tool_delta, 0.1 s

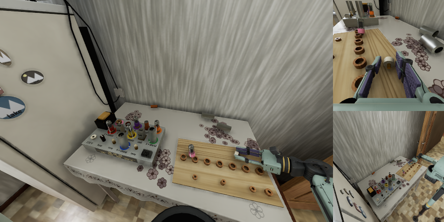R 380 531 318, -76 37 53, 56 -1 83, 37. Base. Head 20 38. Camera 566, 0 62 79, 100 0 0

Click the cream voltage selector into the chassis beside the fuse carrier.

R503500499500500500501 B500500500
